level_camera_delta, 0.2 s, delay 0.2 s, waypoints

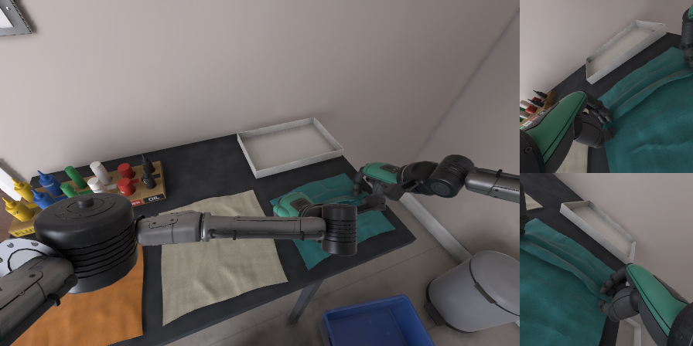R 279 495 378, -7 100 4, -40 -6 91, 12, tips 14 33 124, 21 58 125, 4 63 126, -10 42 60, -22 40 55. L 95 495 292, 1 100 9, 41 7 -91, 14, tips 16 -33 124, 21 -58 126, 3 -65 127, -10 -40 66, -21 -39 60. Base. Head -9 41. Camera 511, 1 74 68, 100 -2 0

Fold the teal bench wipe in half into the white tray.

R502503497502500501499t500499500m500496499r500500500l500500500 L501503498502500500498t500500500i500499499m500506498r500500500l500500500 B500500500 E499500
